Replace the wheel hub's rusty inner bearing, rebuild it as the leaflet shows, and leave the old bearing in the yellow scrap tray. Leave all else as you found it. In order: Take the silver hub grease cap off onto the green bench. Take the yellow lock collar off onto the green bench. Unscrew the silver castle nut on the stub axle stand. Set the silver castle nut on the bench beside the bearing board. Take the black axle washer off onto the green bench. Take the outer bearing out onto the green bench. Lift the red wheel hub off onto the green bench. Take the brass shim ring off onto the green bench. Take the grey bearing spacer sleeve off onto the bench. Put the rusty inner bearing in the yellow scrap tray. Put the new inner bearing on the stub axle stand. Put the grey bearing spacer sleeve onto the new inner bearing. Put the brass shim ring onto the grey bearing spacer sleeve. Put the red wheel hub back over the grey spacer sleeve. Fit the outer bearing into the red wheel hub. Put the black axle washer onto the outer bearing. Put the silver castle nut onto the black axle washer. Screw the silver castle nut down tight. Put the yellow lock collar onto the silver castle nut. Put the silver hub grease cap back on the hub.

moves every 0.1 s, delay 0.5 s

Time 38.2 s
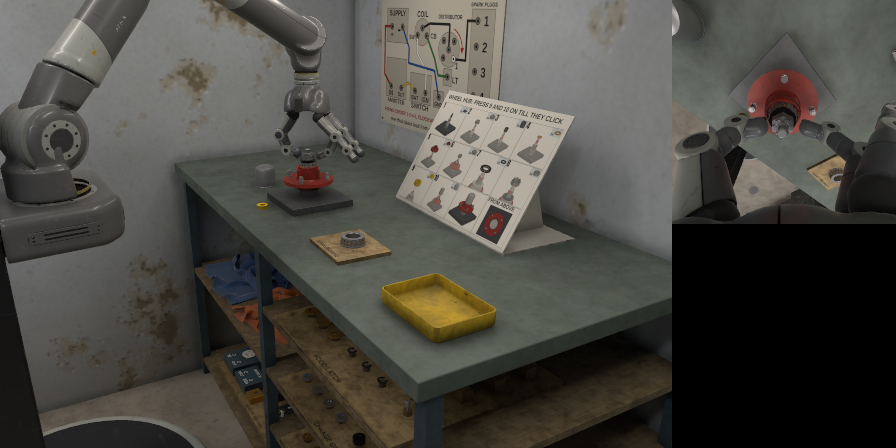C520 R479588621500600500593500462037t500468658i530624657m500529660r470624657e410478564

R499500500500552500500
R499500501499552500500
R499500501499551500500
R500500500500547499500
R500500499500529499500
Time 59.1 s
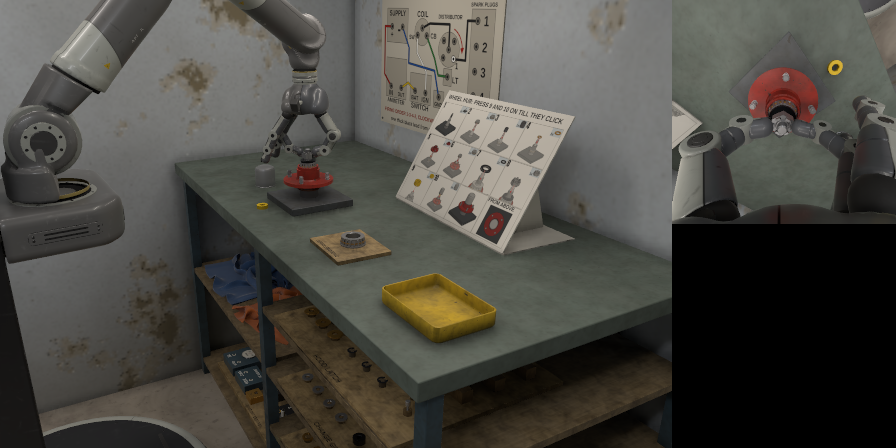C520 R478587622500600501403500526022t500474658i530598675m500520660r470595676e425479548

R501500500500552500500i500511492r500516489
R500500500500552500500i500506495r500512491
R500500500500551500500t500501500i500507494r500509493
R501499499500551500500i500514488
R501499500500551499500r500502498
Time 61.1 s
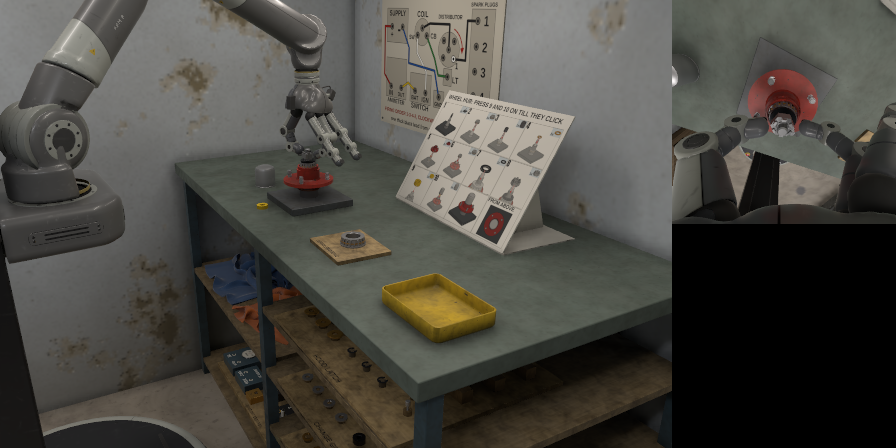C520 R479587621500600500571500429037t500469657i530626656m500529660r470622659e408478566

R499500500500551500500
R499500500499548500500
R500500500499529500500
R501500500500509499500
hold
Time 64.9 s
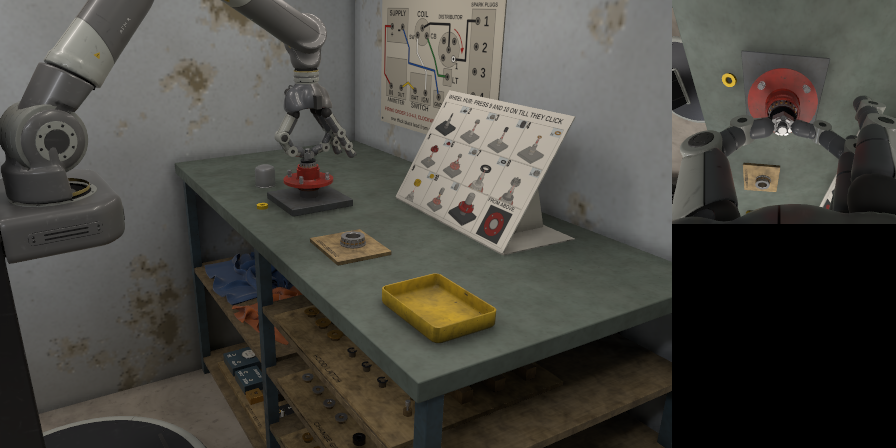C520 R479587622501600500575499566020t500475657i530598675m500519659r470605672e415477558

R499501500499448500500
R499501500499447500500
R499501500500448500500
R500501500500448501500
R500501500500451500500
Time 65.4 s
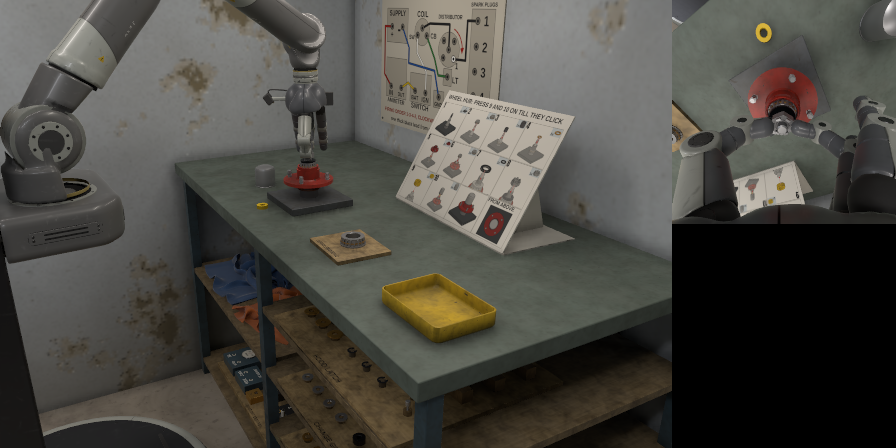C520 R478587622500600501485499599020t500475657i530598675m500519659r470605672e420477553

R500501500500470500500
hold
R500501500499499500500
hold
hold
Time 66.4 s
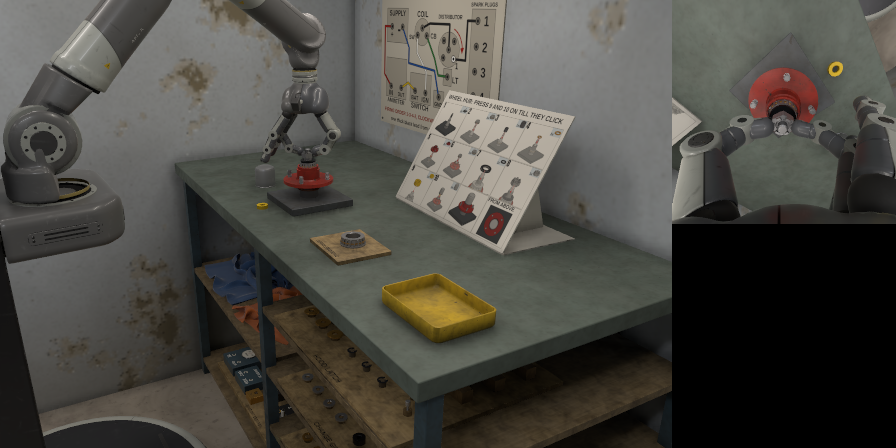C520 R478587622500600500403500523020t500475657i530598675m500519659r470605672e425479548

R500500500500543500500t500496500m500504500
R500500500500551500500t500493501i500512492m500508500r500510493
R500500500500552500500t500493501i500519488m500507500r500515489
R501500500500552500500t500497500i500520487m500504500r500514489
R501500500500551500500t500501500i500514490r500510492
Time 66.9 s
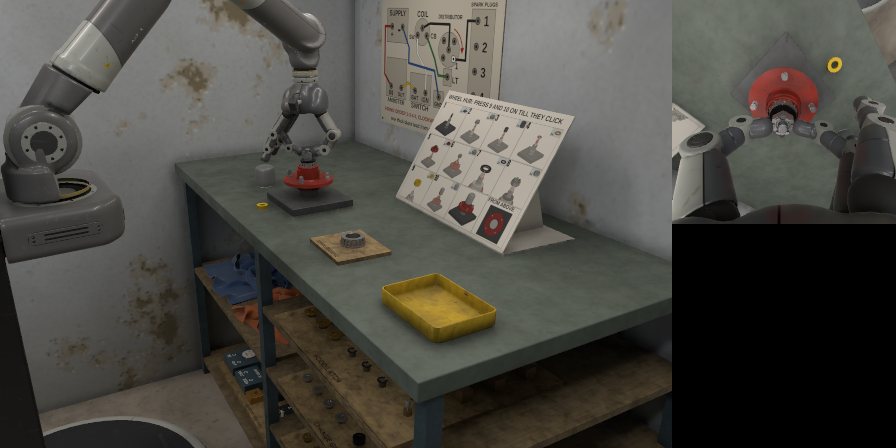C520 R478587622500600500405500532024t500474657i530599675m500521660r470605672e425479548

R501500500500551500500i500507494r500507494
R501500500500551500500i500504496
R501499500500551500500i500503497
R500499500500552500500
R500500499500551499500r500501499
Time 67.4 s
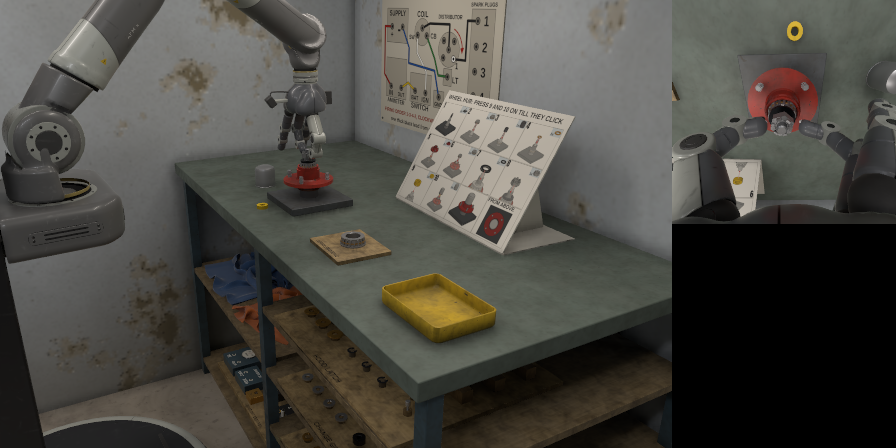C520 R478587622500600500469500595039t500467658i530616664m500529660r470617663e420478553

R500500499500551499500
R500500499500551500500
R500500499500551500500
R500501500500551500500
R500500500500551500500
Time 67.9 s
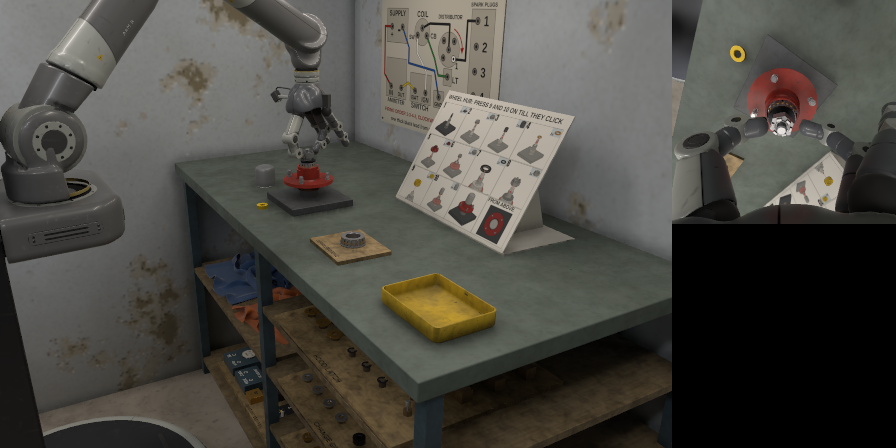C520 R479587622500600500570500572037t500469658i530624657m500529660r470624657e415477559

R500500499500551500500
R500500499500551499500
R499500499500551499500
R499500499500551500500
R499501499500552500500
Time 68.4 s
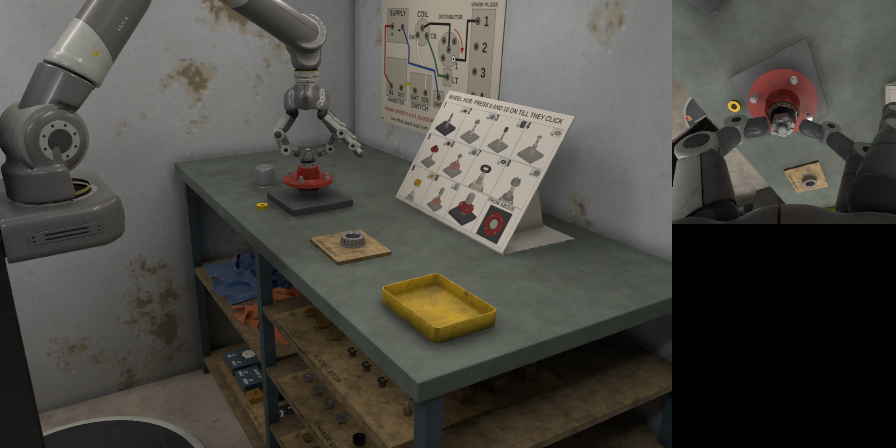C520 R479587622500600500600500491037t500469658i530624657m500529660r470625657e411477563

R500501500500551500500
R499500500500551500500
R499499500500551500500
R499500500499551500500
R500501500499547500500
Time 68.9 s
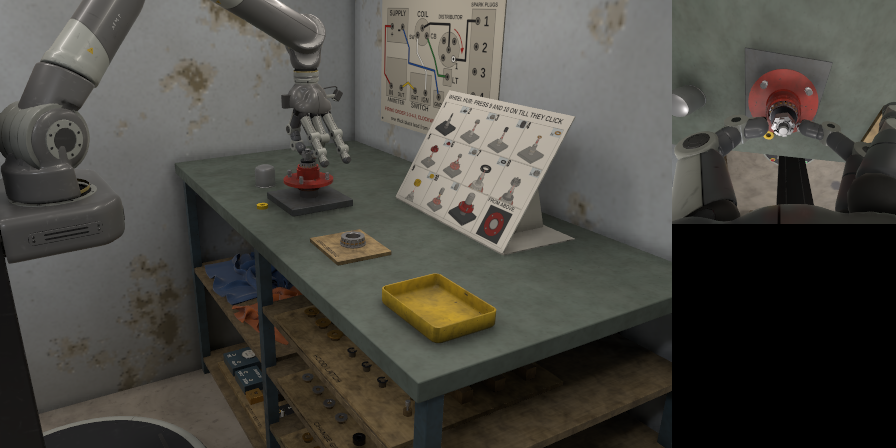C520 R479587621500600500547500412037t500469658i530624657m500529660r470625657e405478568

R500500500500529499500
R500500499500510499500
hold
hold
Rt500504500m500496500
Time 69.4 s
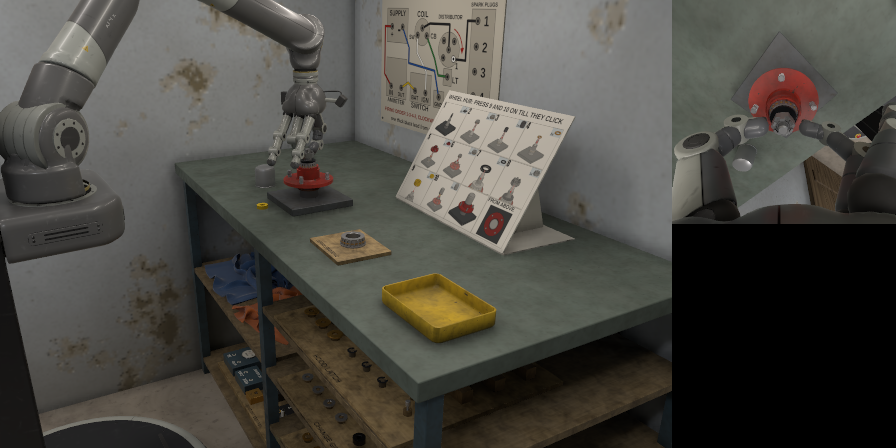C520 R478587621500600500452500412037t500469658i530624657m500529660r470625657e400481575

Rt500505500m500495500
hold
Rt500503500m500495500
Rt500503500m500495500
Rt500503500m500495500
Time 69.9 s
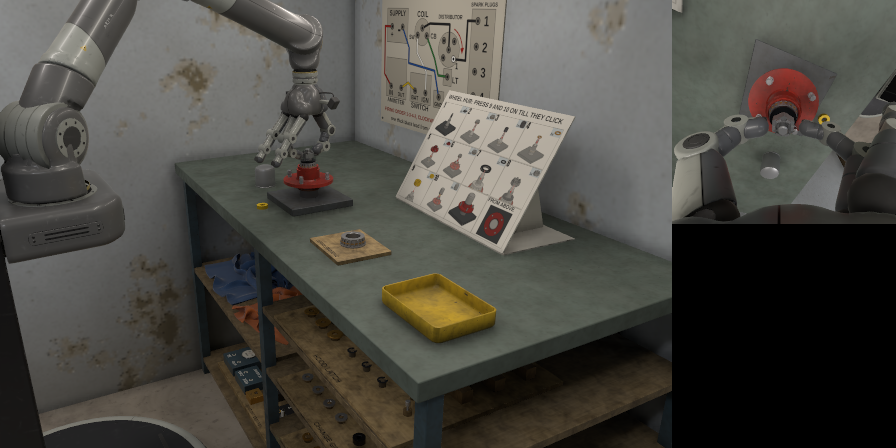C520 R478587621500600500431500428037t500469658i530624657m500529660r470625657e397481577

Rt500498499m500495500
Rt500501498i500499501m500496498r500498502
R500500500t500505497i500493506m500492495r500493506
Rt500508496m500488493r500493506
R500499501500496500500i500492506m500489494r500492506
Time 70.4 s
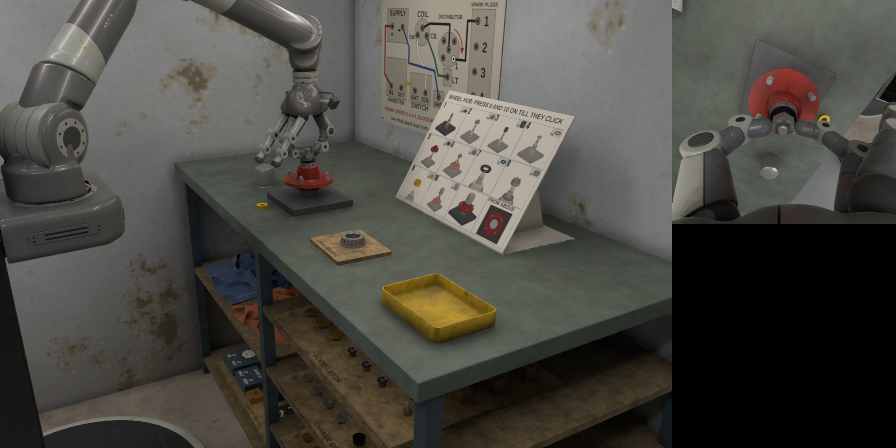C520 R478587621500600500431500428025t500474658i530624657m500522660r470625657e397481577

R500499500500478500500t500508497i500492506m500487494r500492506
R501499500500458500500i500492506r500492506
R501499500500449501500i500492505r500492505
R501499500500448500500i500492505r500492505
R501499500500448500500i500492505r500492505
R501499500500448500500i500492505r500492505
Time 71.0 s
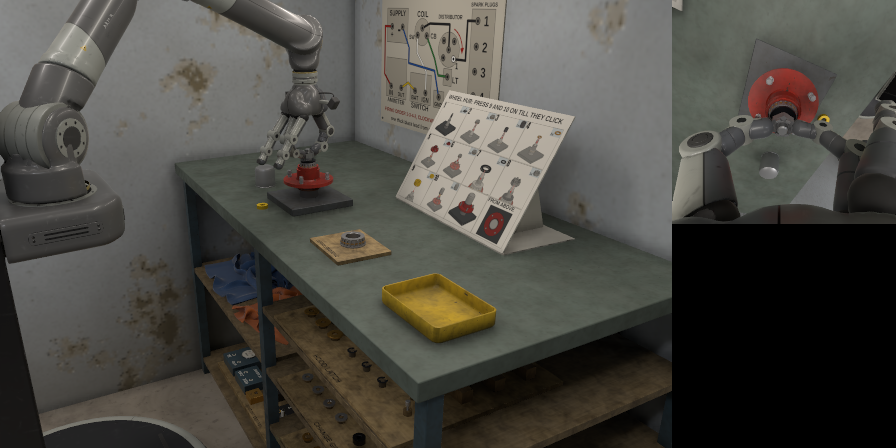C520 R478587621500600500433500426021t500475657i530617663m500520659r470618663e398481577

R501500501500448500500i500492504r500492504
R501499501500448500500
R501500501500448500500
R501500501500448500500i500497501r500496501
R501499501500448500500
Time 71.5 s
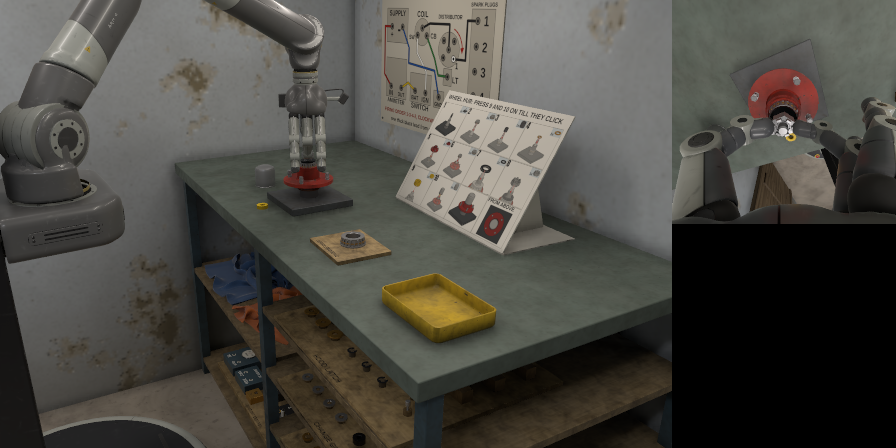C520 R478587621500600500517500401021t500476657i530605671m500520659r470605671e403479570

R501500501500448501500
R500500502499448501500
R500500502500449500500
R500500502500449500500
R499500501500448500500
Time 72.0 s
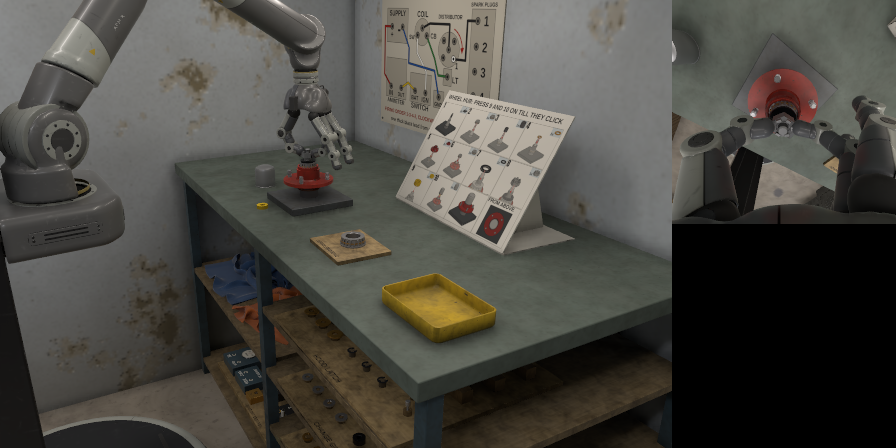C520 R479587621501600500596499471021t500476657i530596676m500520659r470595676e410477563

R499500501500448500500
R499500501500448500500
R499500501499448500500
R499500501499448500500
R499500501500448501500
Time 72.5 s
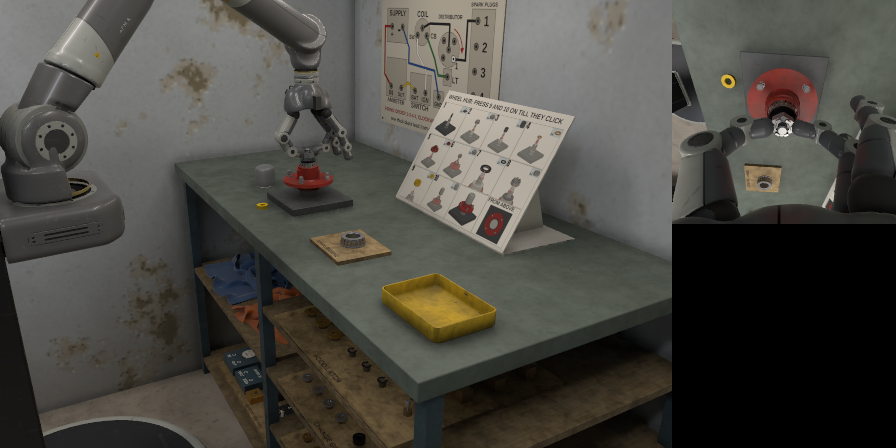C520 R479587622500600500576499564021t500475657i530595676m500519659r470594676e415477558

R499500500500448501500
R499500500500449500500
R499500500500452500500
R499498500499470500500
R500496500
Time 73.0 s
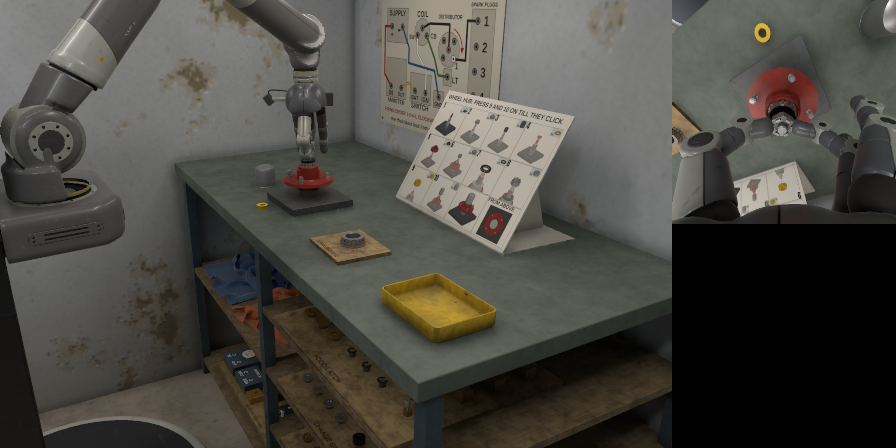C520 R478587622501600500486500599021t500475657i530595676m500519659r470594676e420478553

R499493500
R500491500
R500490500
R500489500
R500490500
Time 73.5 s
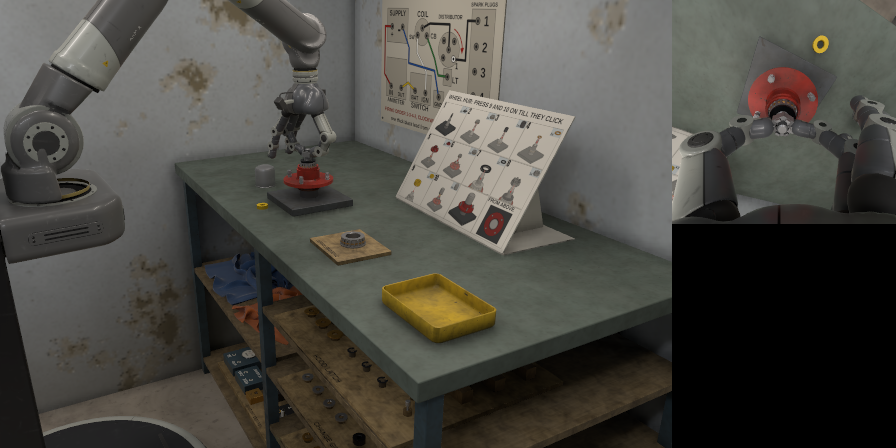C520 R478586622501600500421500562021t500475657i530595676m500519659r470594676e423478550

R500492500
hold
hold
hold
Rt500507497i500507497m500487493r500505498
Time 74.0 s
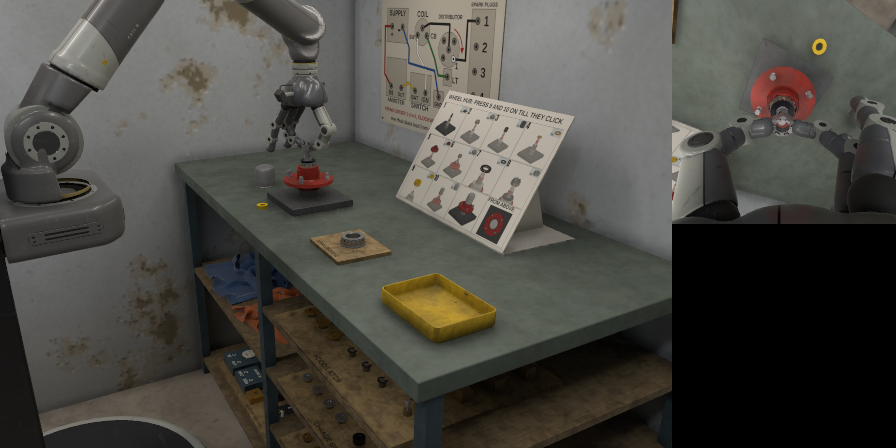C520 R478581622501600500422500562021t500475657i530595676m500519659r470594676e421477549

Ri500509496r500509496
Ri500509495r500509496
Ri500508495r500509495
Ri500508495r500508495
Ri500508495r500508495
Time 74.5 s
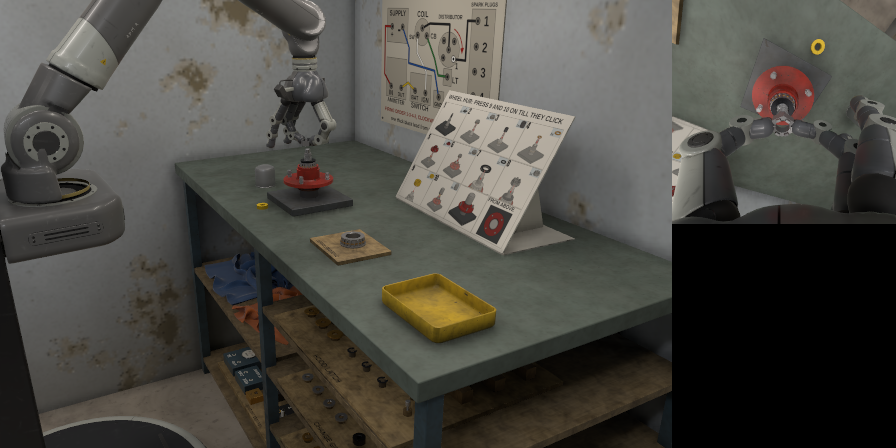C520 R478580622500600500422500563021t500475657i530596675m500519659r470595676e421476549

Ri500508495r500508495
Ri500508494r500508495
hold
hold
R499490495500501500500
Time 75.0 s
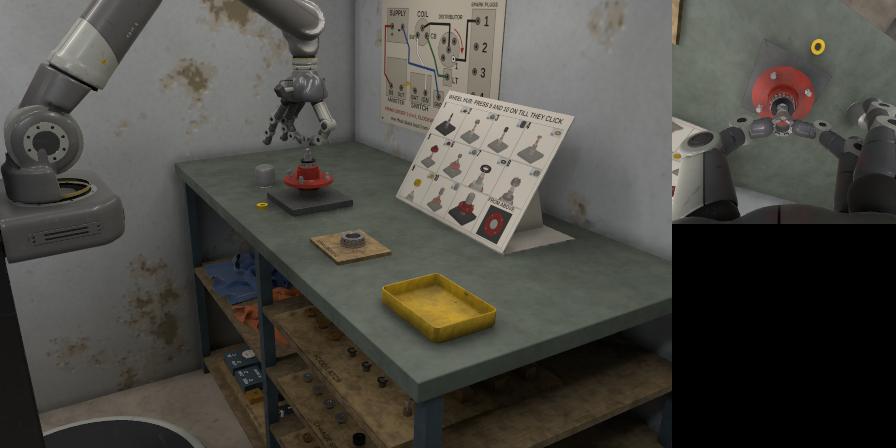C520 R478580622500600500422500563021t500475657i530609669m500519659r470607669e421476549

R498482487500503500500
R495486471501505500500
R492497457500507500500
R491508451500508500500
R490517452500508501500
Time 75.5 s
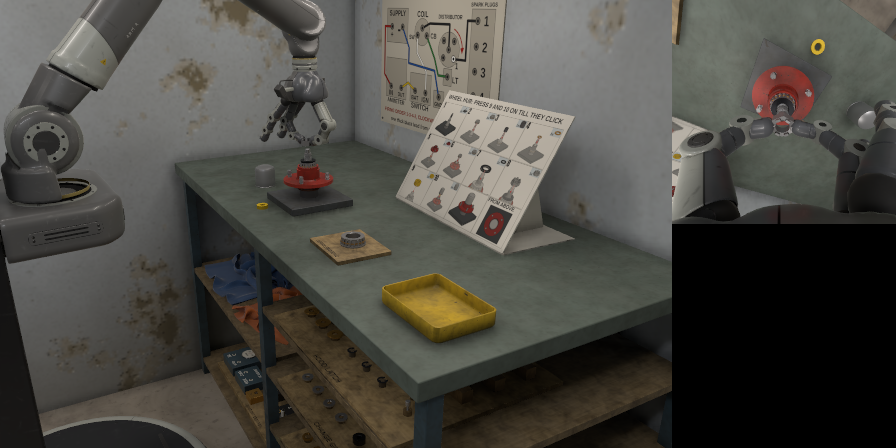C520 R478578621500600500422500563021t500475657i530618662m500519659r470616664e420476548

R491523453500508501500
R492526454500507500500
R492528456499507500500
R491530458499508501500
R492533460500508501500
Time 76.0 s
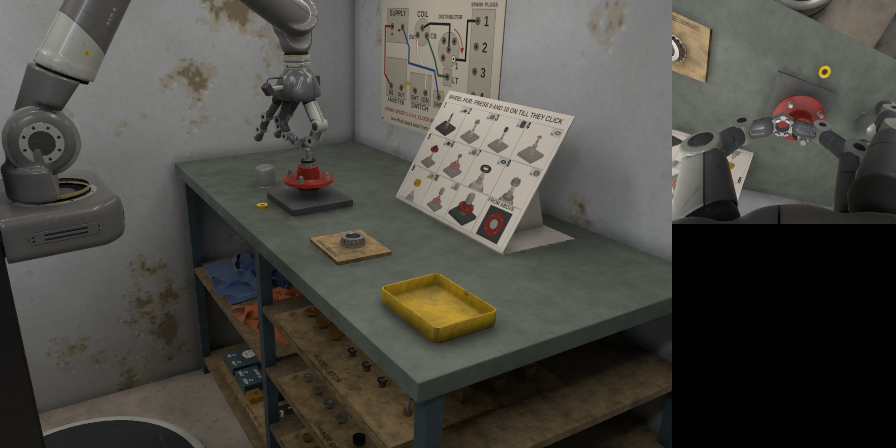C520 R474579600501600501431500572021t500475657i530618662m500519659r470616664e411466536

R493536461500508500500
R494539466500507500500
R495540473500507500500
R496534482499505500500
R498526491499504500500
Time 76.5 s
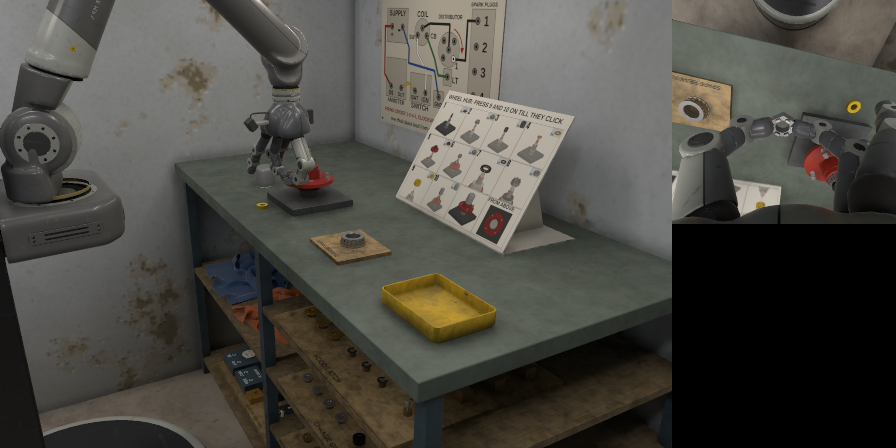C520 R470595576500600500443500582021t500475657i530618662m500519659r470616664e408464529

R499518497500502499500
R500511499
R500505500
Ri500506495r500507494
Ri500507494r500507494
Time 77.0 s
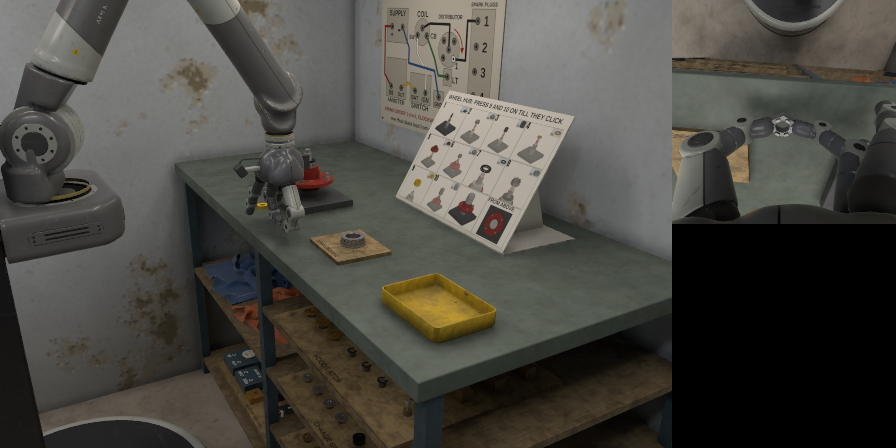C520 R467615563499600500452500588021t500475657i530618662m500519659r470616664e417468529

Ri500507494r500507494
Rt500505498i500502498m500490495
Rt500502500i500498502m500496499r500499501
Rt500499500i500496503m500501500r500496504
Rt500498500m500502500
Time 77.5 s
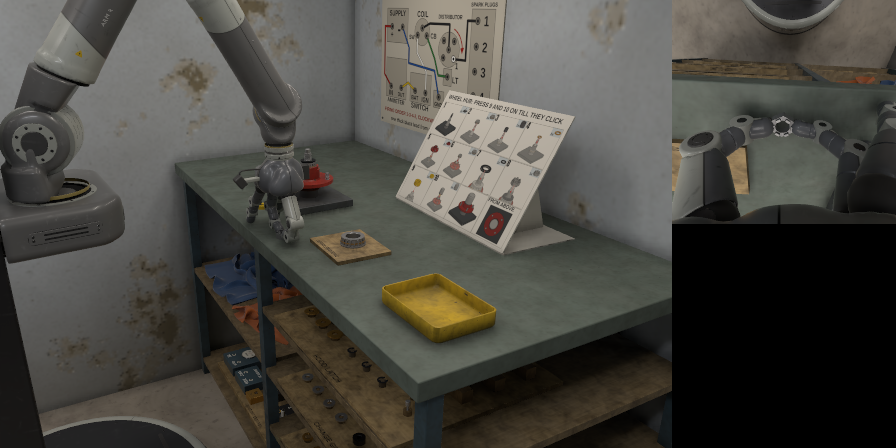C520 R467617563500600501453499588021t500475657i530621660m500519659r470621660e418469530

Rt500497500m500503500
Rt500496500m500504500r500499500
Rt500490501i500502499m500511500r500501499
Rm500513501r500502497
Rt500494501i500502499m500512501r500504496
Rt500496502i500501499m500508501r500505495
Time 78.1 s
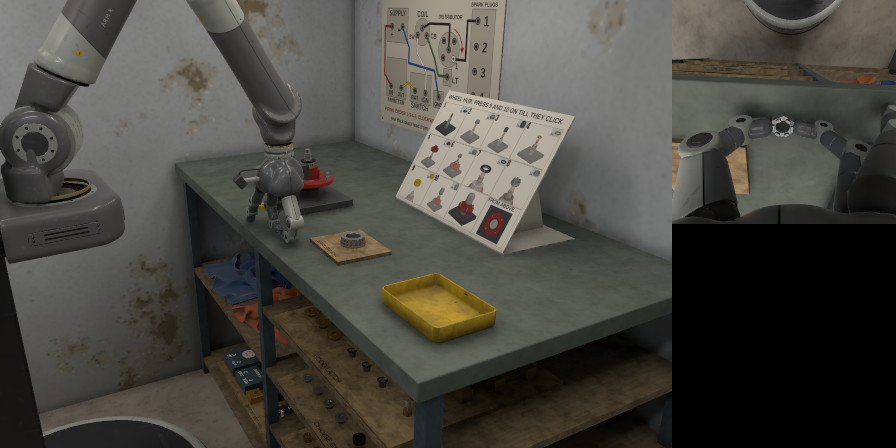C520 R467618563500600500453500588025t500473657i530621659m500521659r470622659e418469530

Rt500499502i500500501m500497499r500504496
Rt500504501i500494505m500488498r500500499
Rt500507499i500493506m500483495r500496503
Ri500492506r500493505
Rt500499500i500504496m500507503r500507494
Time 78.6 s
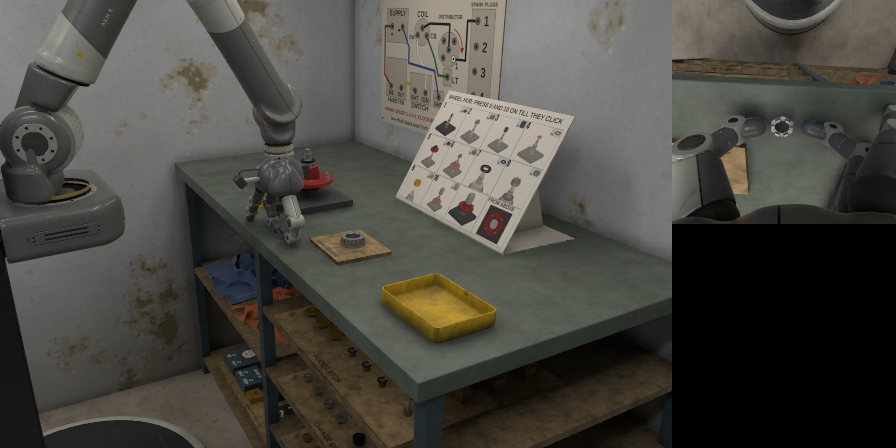C520 R467617563500600500453500588044t500465657i530624658m500533659r470620661e418469530

Ri500506495r500509492
Ri500508493m500511504r500509491
Rt500497501i500503497
Rt500497501i500501499
Rt500497501m500503501
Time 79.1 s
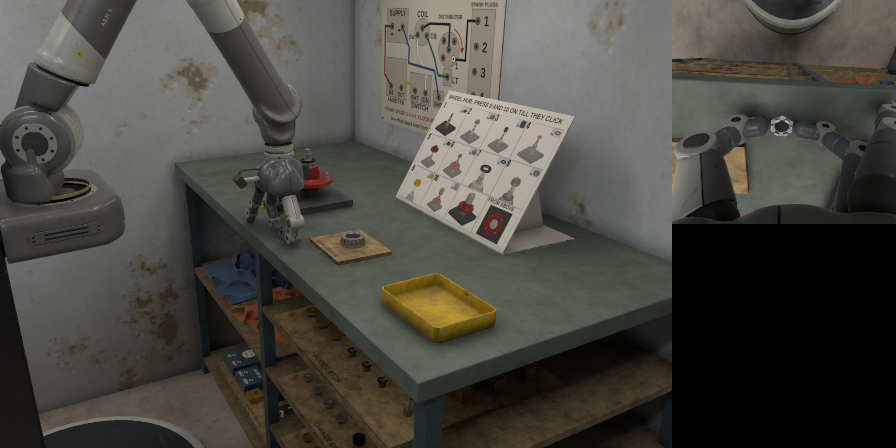C520 R467617563500600501452499588027t500470657i530618662m500520655r470617664e418469529

hold
Ri500500501m500503501r500505496
R500499500
R500491500
R500479500r500500499
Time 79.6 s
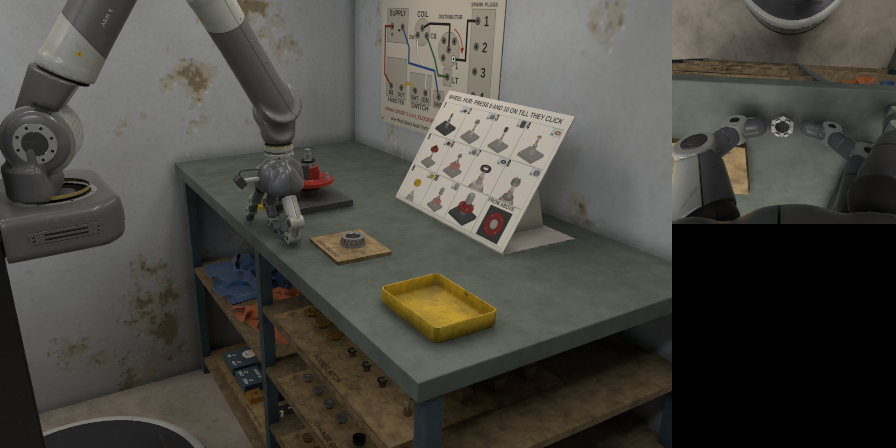C520 R467617563500600500453500588041t500466658i530625656m500531659r470621660e418469530

R500466501t500501500m500499500
R501458504
R503456513r500501500
R504457522
R506461530
R507466536
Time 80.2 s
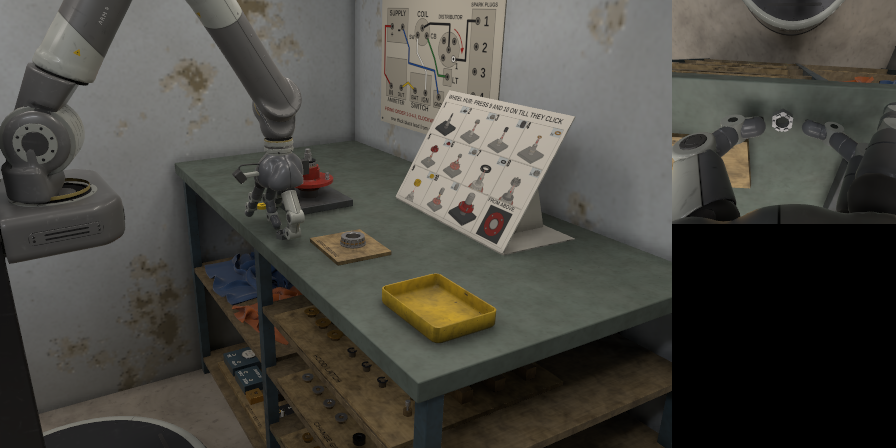C520 R467613563500600500453500588045t500465658i530625657m500533660r470625657e415467529

R508470539
R508473541
R508476543
R508479544
R509481545
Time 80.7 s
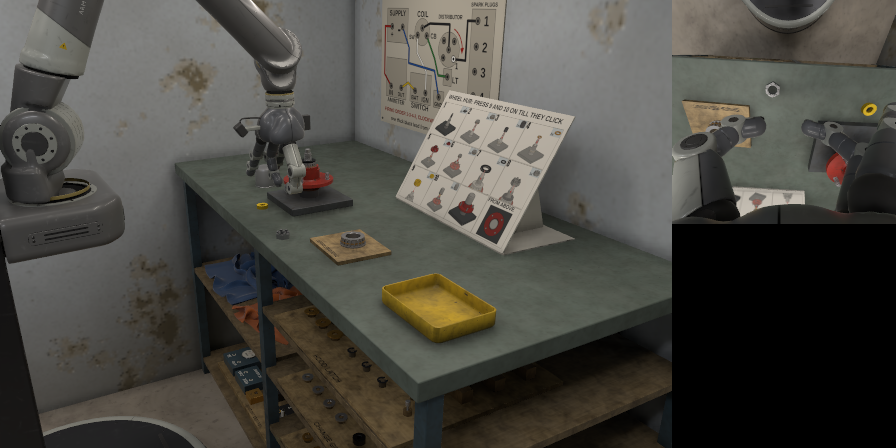C520 R469590571501600500453500588043t500465658i530625657m500532660r470626656e403461527

R509485546
R509490547
R508497546
R507512538
R506527527
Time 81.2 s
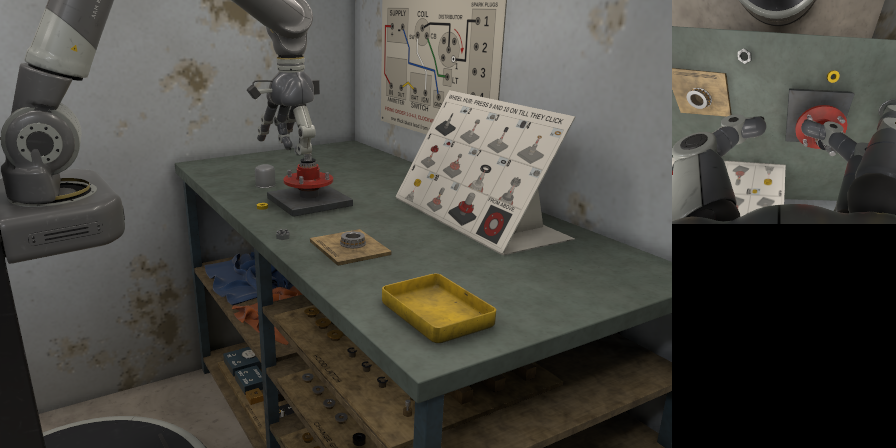C520 R473576594500600500453500588043t500466658i530625657m500532660r470625657e407464534

R503536514
R501536504
R500528499
R500518498
R500509499
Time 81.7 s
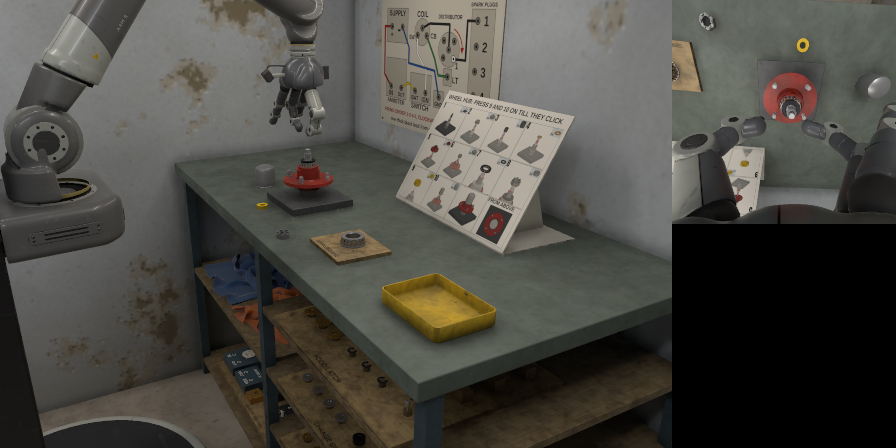C520 R478575620500600499453500588043t500466658i530625657m500532660r470625657e419475549

hold
hold
hold
Rt500506500m500495500
hold
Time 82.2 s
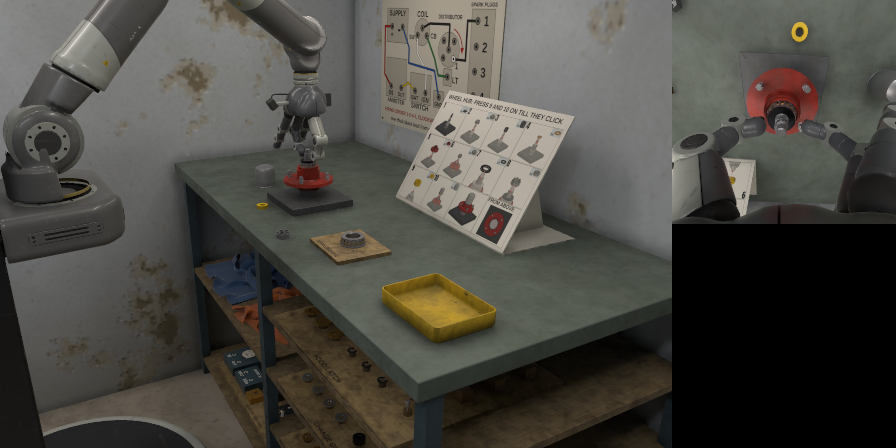C520 R478589622500600500453500588043t500466658i530625657m500532660r470625657e423479552

Rt500506500m500495500
Rm500495500
Rt500498499m500495500
Rt500498499m500495500
Rm500495500
Rm500495500
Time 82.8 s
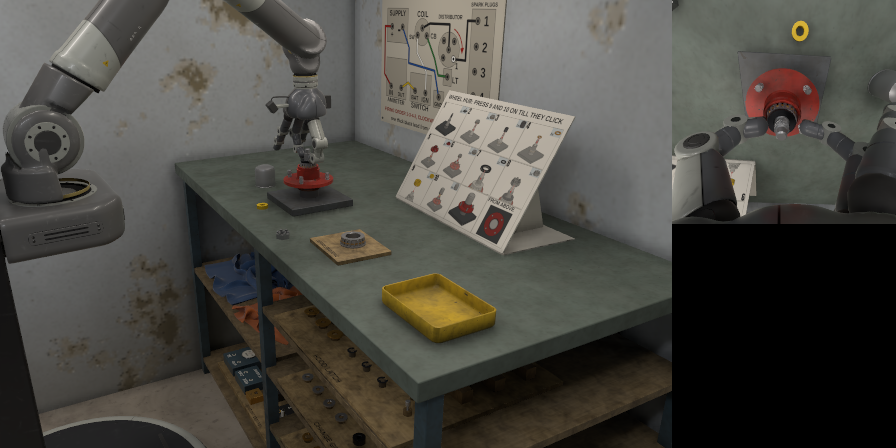C520 R478590622500600500453500588036t500469658i530625657m500529660r470625657e423479552

Rt500502500m500498499
Rt500506498i500497503m500493496r500497502
Rt500510496i500493506m500488493r500493506
Rt500510496i500493506m500485492r500491508
Rt500511496i500492506m500484492r500492506
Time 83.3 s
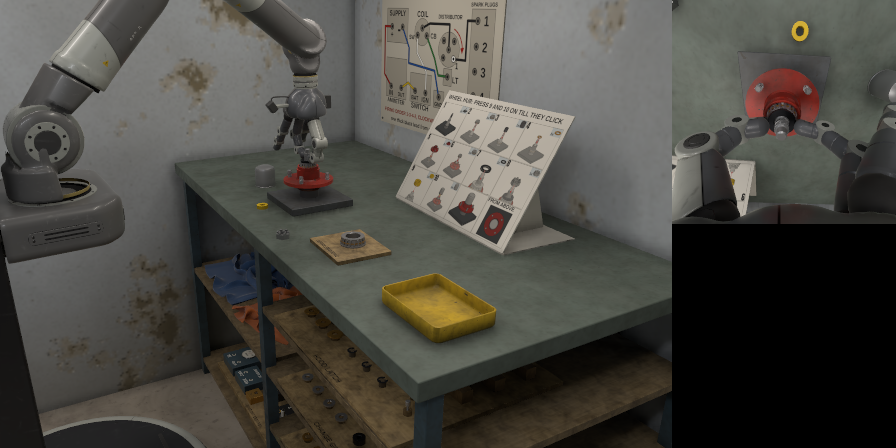C520 R478590622500600500453500588030t500469658i530625657m500522661r470625657e423479552

Ri500492506r500494504
R500499500i500492506r500495504
R500497500i500492505r500494504
R500493500t500511495i500492505r500494504
R500487500i500493504r500496502
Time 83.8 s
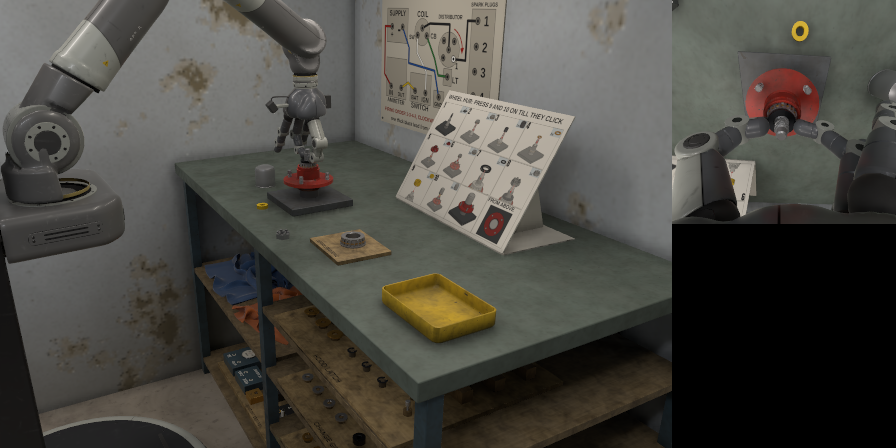C520 R478590622500600500453500588029t500470658i530619662m500522661r470615665e423479552

R500483500i500492504r500498501
R500480499r500498501
R500483500i500494503r500496502
R500491500i500494503
hold
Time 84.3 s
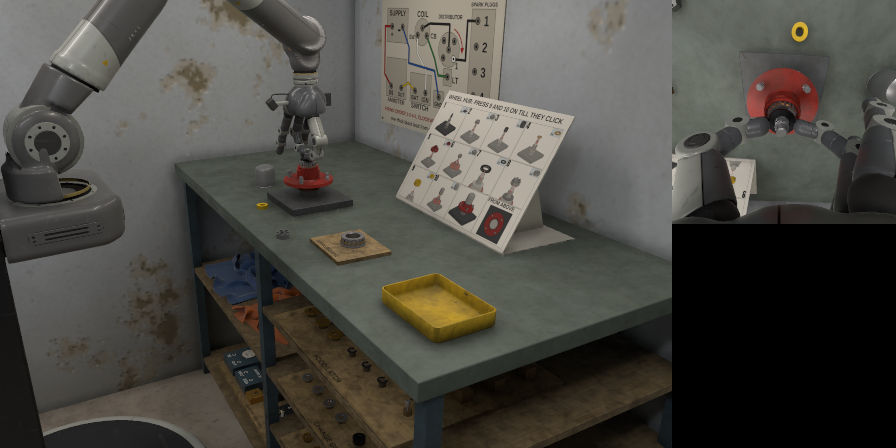C520 R478587622500600500453500588029t500470659i530606671m500522661r470606671e422478551

Rr500497501
hold
Ri500509495r500509495
Rr500509495
Ri500509495r500509495
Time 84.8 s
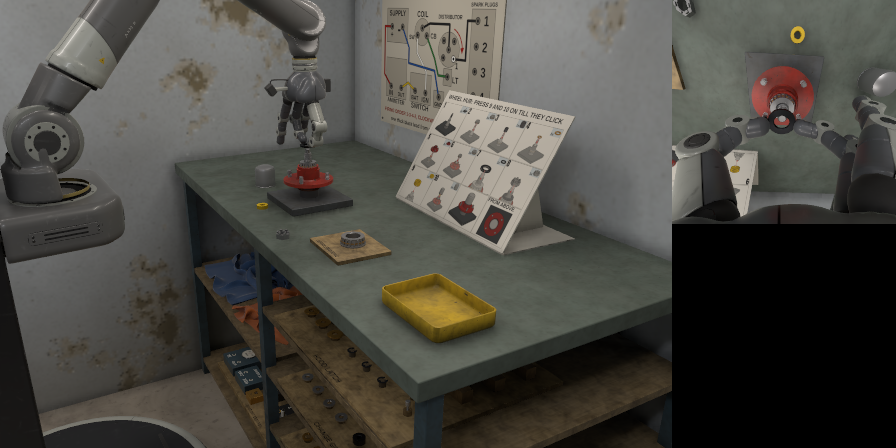C520 R478580622500600500453500588029t500470659i530596676m500522661r470601674e420476550

Ri500509495r500509494
Ri500509495r500509494
Ri500509494r500508494
Ri500508494r500508494
Ri500508494r500507494
hold
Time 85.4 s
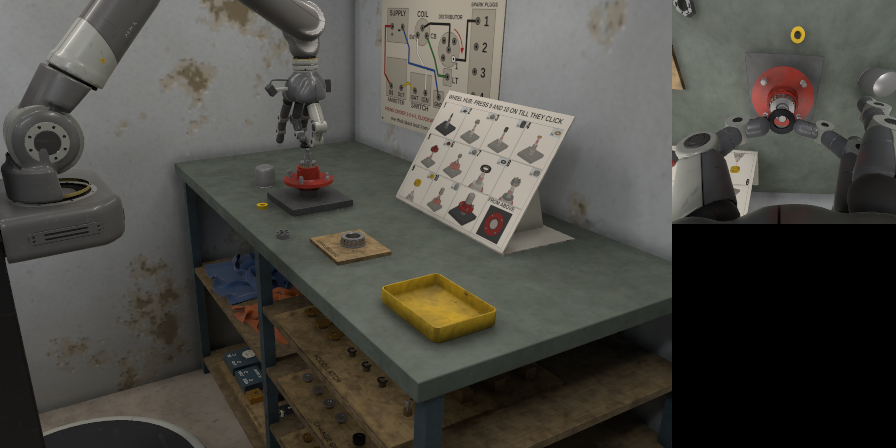C520 R478580622500600500453500588029t500470659i530604671m500522661r470609669e420476550

hold
R497489501
R492480503
R478481509
R464490514
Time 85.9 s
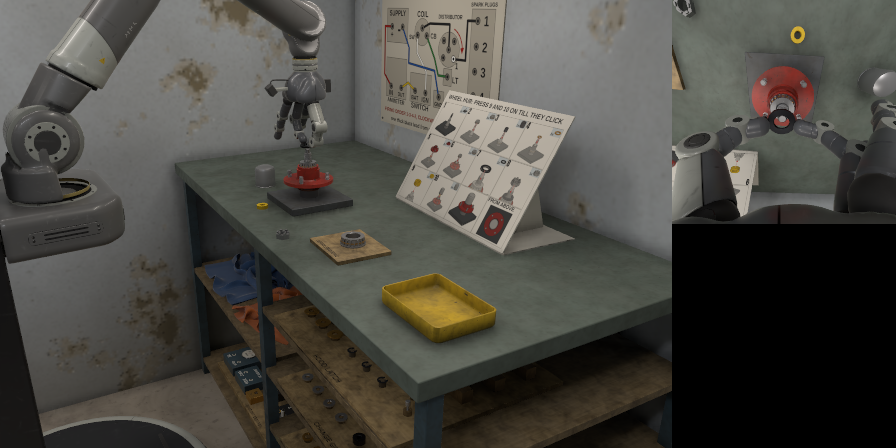C520 R478580622500600500453500588029t500470659i530616664m500522661r470621660e420476550

R457504518
R456516518
R458524517
R460528516
R462531515
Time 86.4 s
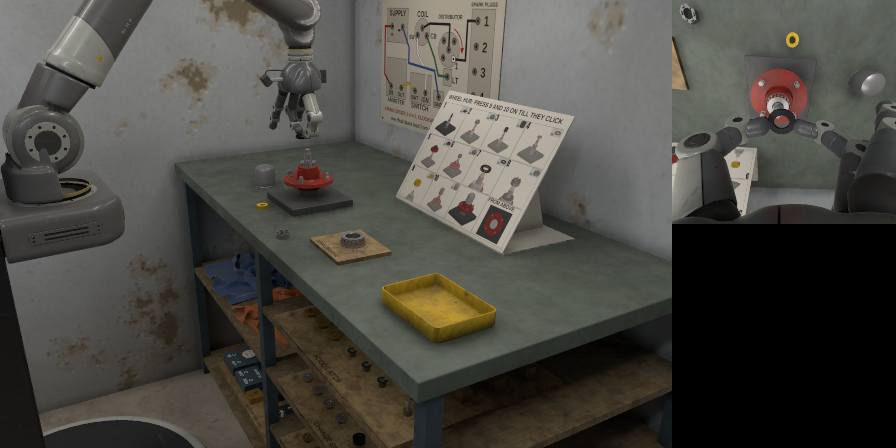C520 R474574624500600501453500588029t500470659i530619662m500522661r470618663e416474549

R464533514
R466536513
R468538512
R473541511
R478541509
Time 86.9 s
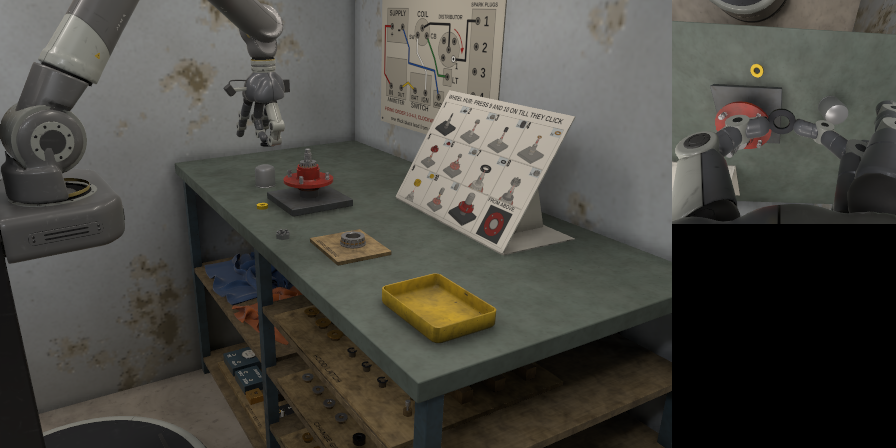C520 R448585634500600500453500588029t500470659i530619661m500522661r470618663e409472555

R486534505
R494525502
R498516500
R499511500
R500505500
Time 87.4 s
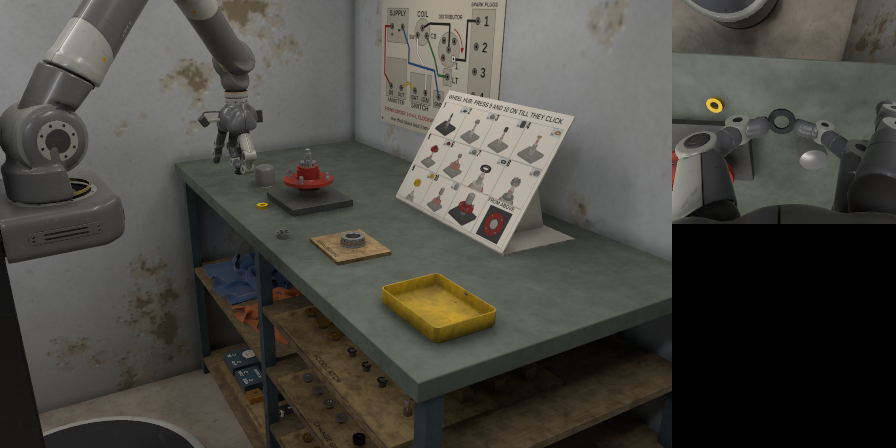C520 R431606641500600499453501588029t500470659i530619661m500522661r470618663e409479566

hold
hold
Rt500506498i500503497m500492497r500502499
Rt500499500i500501500m500499500r500501500
Rt500498500i500499501m500501500
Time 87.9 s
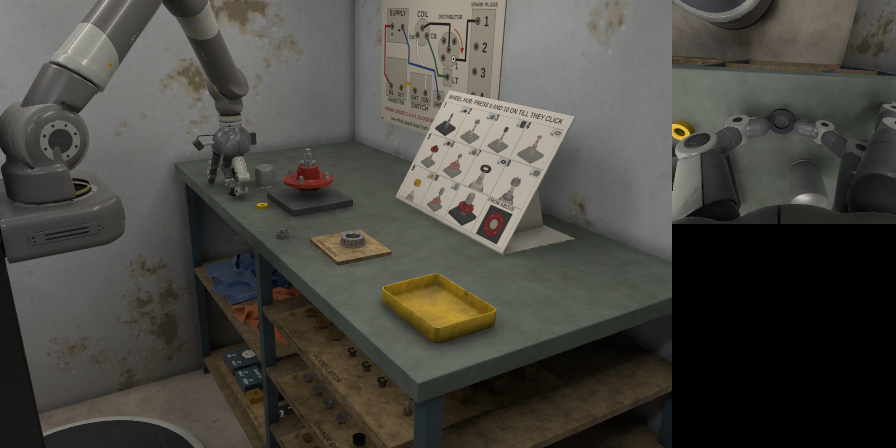C520 R428617642500600500453500588029t500470659i530619661m500522661r470618663e411482570

Rt500497500m500503500
Rt500496500m500505500
Rt500495500i500501499m500508500r500501499
Rt500499500i500504497r500502498
Ri500505496m500504499r500505495
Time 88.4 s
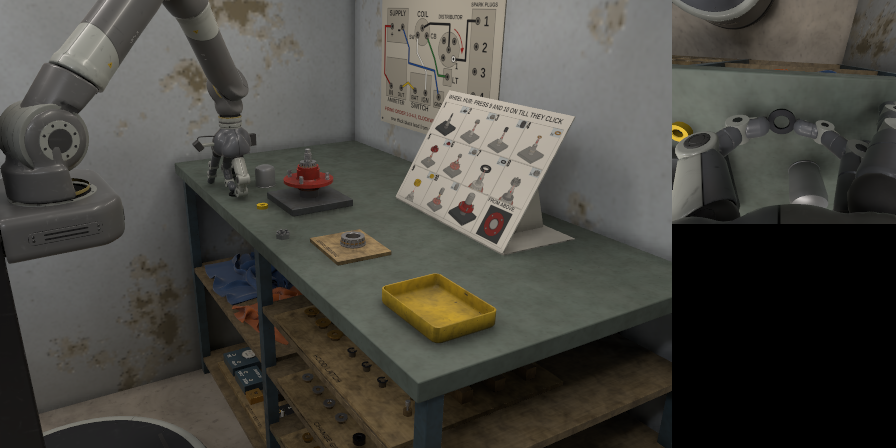C520 R428617642500600500453500588030t500469659i530621660m500522661r470619662e411482570

R500497500m500501499r500506494
R500493500t500501500r500507494
R500488500i500501499r500509492
R500483500r500505495
R500485500
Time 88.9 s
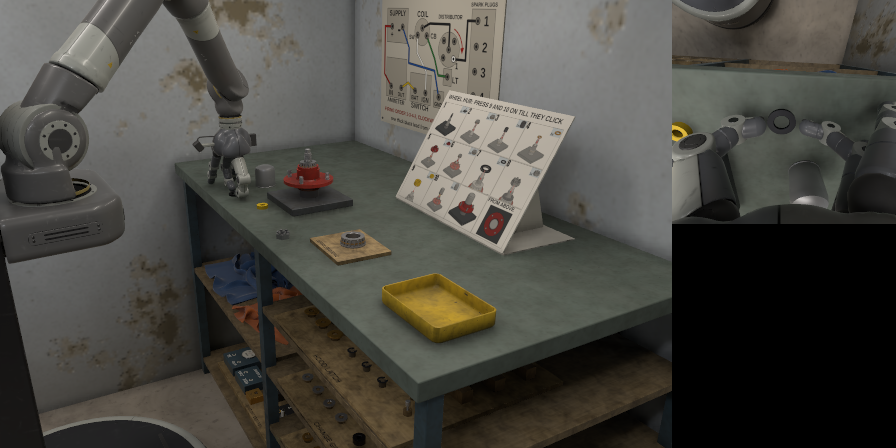C520 R428617642500600500453500588041t500466658i530623659m500531661r470618663e411482570

R500492499i500502498
hold
hold
hold
Rt500494507m500507507
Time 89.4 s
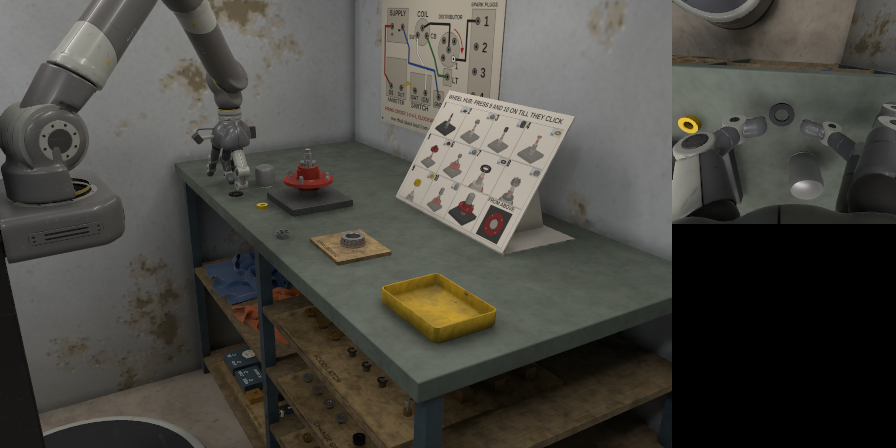C520 R428610642500600500453500588040t500467658i530623658m500531660r470624657e409479567

Rt500475518m500525517
R500500500t500457519m500546518
Rt500453511m500549510
Rm500534501
Rt500479497
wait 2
